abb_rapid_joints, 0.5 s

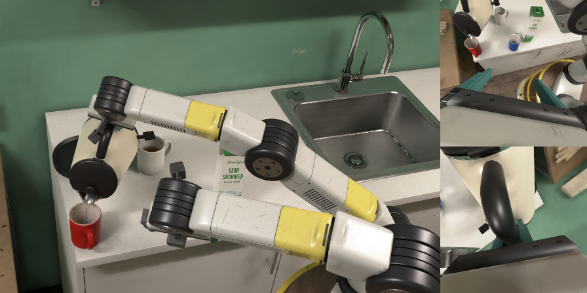R joints -30 53 -26 39 -26 79 91, 815 -85 1171, 36 -52 -77, 92 33 21, 23. L joints -47 -10 -58 101 16 79 94, 466 200 1248, 17 -53 -83, -95 -31 0, 110. Camera 151 921 2140, 26 -72 -65, -90 -43 11
T_ROB_R: MoveAbsJ [-29.6,53.5,-25.6,38.8,-25.7,78.7,91.1], vmax, fine, tool0;
T_ROB_R: g_MoveTo 23.0;
T_ROB_L: MoveAbsJ [-47.4,-10.1,-57.9,100.6,16.2,78.9,94.0], vmax, fine, tool0;
T_ROB_L: g_MoveTo 110.0;

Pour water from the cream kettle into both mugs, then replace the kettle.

T_ROB_R: MoveAbsJ [-30.2,53.3,-26.1,38.9,-26.2,78.9,91.8], vmax, fine, tool0;
T_ROB_R: g_MoveTo 0.2;
